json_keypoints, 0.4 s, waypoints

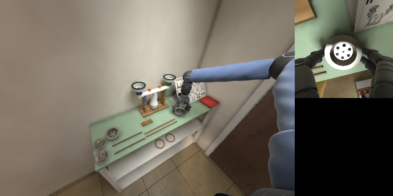R 762 -421 35, 0 -2 -100, 2 -100 2, 106, tips 0 -67 177, 15 61 178, -15 62 178. Base. Head -8 38. Camera 143 -19 717, 78 -10 -62, -13 -99 0
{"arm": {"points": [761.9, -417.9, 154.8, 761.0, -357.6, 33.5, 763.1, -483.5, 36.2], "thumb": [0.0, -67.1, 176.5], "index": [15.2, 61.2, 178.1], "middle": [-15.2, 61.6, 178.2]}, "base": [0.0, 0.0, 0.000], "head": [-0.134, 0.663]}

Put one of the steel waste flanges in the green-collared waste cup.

{"arm": {"points": [758.1, -406.7, 297.5, 758.4, -353.3, 176.4, 759.3, -464.7, 178.6], "thumb": [0.0, -57.7, 177.0], "index": [15.2, 54.7, 178.2], "middle": [-15.2, 54.0, 178.3]}, "head": [-0.132, 0.663]}
